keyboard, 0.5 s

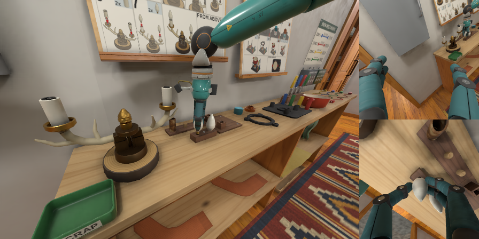R 64 184 368, -1 100 0, 19 0 98, 23, tips 0 -20 145, 12 20 146, -12 20 146. L -416 -85 -256, -6 20 98, 91 41 -3, 126, tips 0 75 145, 12 -74 147, -12 -74 147. Base. Head -29 25. Camera 1070, 0 42 91, 100 0 0

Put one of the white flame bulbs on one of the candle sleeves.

R> a20 r102 s37 q19 x15
